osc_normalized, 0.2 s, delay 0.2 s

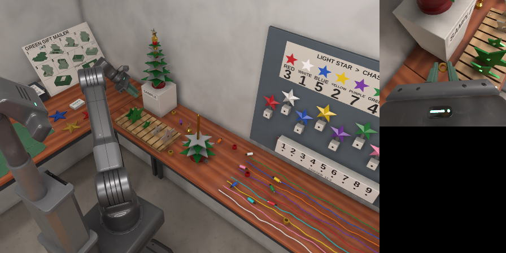R 639 389 90, 33 -57 -75, -88 -48 -3, 21. Base. Camera -365 -581 1112, 62 39 -68, 53 -85 0

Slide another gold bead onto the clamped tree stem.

[-0.135, -0.270, 0.177, -0.019, 0.020, -0.075, 0.99, 0.000, 0.000, 0.000]
